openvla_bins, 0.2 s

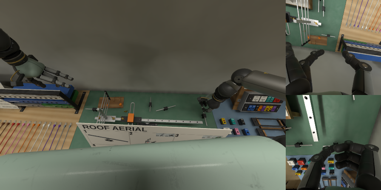R 413 93 720, -1 52 85, 0 -85 52, 0, tips 0 0 145, 23 11 108, 0 11 108, -23 11 108. L -450 -49 513, 0 52 85, -100 5 -3, 48, tips 0 33 145, 23 -103 129, 0 -32 146, -23 -102 129. Base. Camera 846, 0 -52 -85

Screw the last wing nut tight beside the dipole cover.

128 128 128 128 128 128 0 128 128 128 128 128 128 128 128 128 128 128 128 128 128 128 128 128 128 97 128 128 128 128 128 128 128 128 128 128 128 128 127 123 104
